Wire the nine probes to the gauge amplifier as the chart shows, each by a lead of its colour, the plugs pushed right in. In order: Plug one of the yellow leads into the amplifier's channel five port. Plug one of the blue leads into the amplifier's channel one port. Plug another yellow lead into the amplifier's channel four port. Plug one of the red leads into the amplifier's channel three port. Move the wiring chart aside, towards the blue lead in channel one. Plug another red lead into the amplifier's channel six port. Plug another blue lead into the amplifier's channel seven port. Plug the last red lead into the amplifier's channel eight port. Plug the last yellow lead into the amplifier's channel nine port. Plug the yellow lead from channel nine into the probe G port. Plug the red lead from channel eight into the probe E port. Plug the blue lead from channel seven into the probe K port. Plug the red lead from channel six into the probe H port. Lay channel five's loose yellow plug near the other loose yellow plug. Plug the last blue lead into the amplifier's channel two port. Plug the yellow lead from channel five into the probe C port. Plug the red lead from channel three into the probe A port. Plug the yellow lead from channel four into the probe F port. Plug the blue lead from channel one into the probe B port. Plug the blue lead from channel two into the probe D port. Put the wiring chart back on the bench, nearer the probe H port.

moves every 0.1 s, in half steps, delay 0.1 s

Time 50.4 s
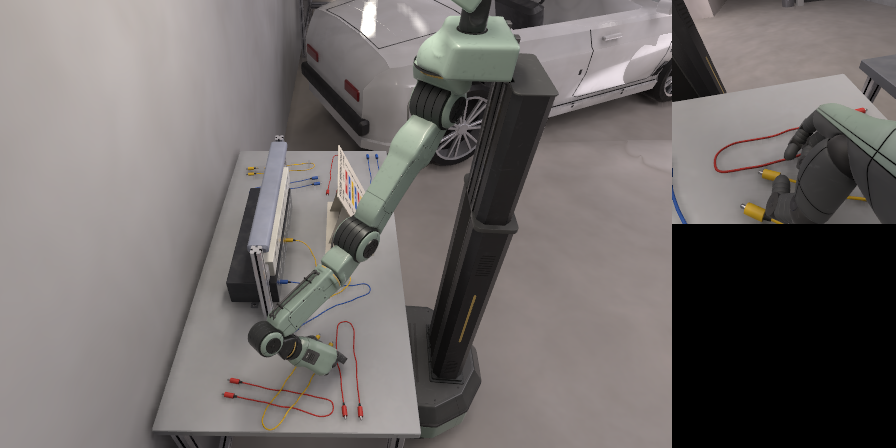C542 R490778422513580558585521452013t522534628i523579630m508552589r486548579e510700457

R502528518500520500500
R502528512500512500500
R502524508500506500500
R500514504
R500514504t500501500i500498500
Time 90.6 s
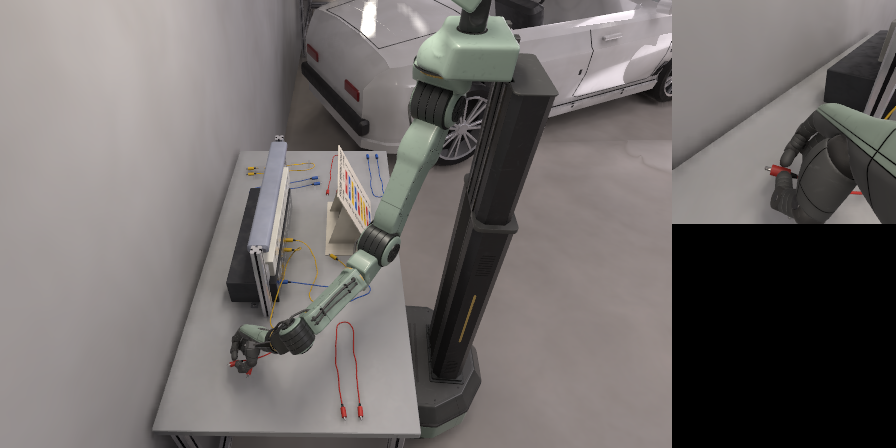C542 R427770406448578467459511590001t521541630i525567632m508554576r486552567e526714465

R498506500
R496516498
R494532496
R492544494
R490548494i502489493
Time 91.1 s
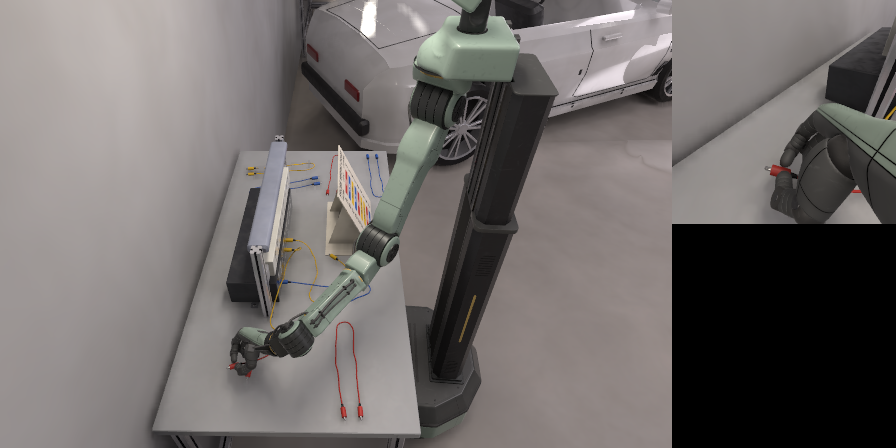C542 R426774406448578467459511590001t521541630i525567632m508554576r486552567e525713464

R492548496t503514493i502487492
R496536498t503516492i503486491
R500520500t503513493i503488493
R502510500t501505498i501496498
Rt499500500i500501500
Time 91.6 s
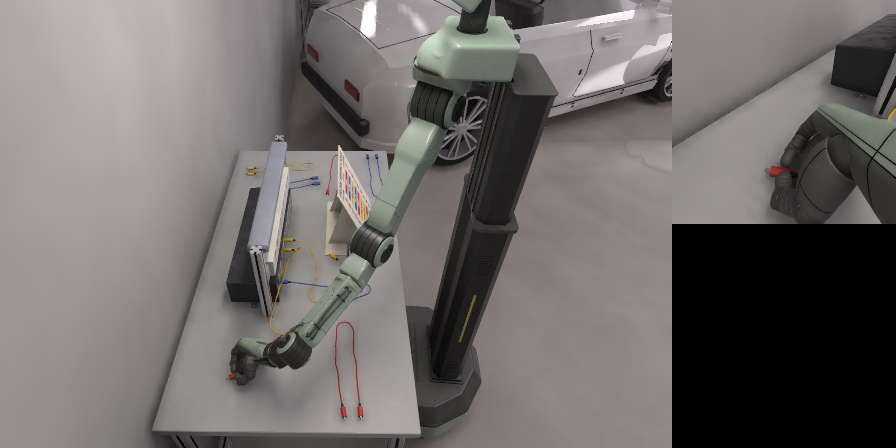C542 R424784405447578467459511590001t521540630i525567632m508554576r486552567e521708459

Rt499499500
Rt499498500i499502500
hold
Rt499496500i499503500
Rt500493501i499508500m500499504r500498503
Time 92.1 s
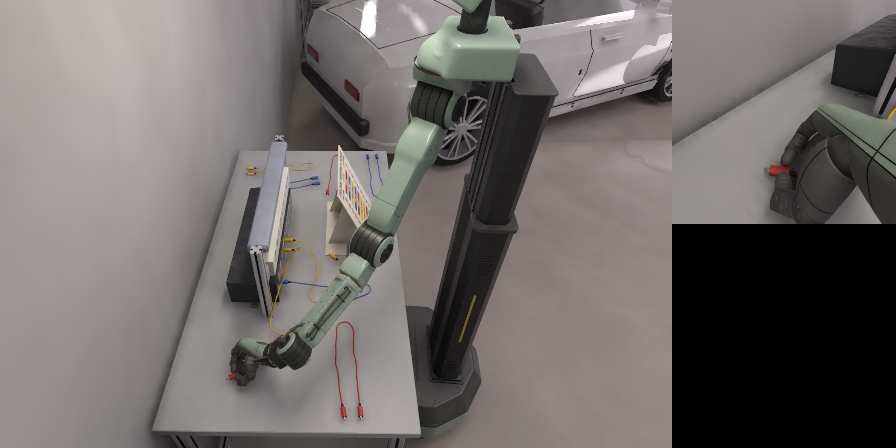C542 R424784405448579467458510590004t521539630i524569632m508554576r486552567e521707459

Rt501492500i499510499m500498508r501498509
Rt501496499i499507499m500498509r501497510
Rt502501498m500500507
Rm500500505r500501510
Rt501502500m500500504r500502510
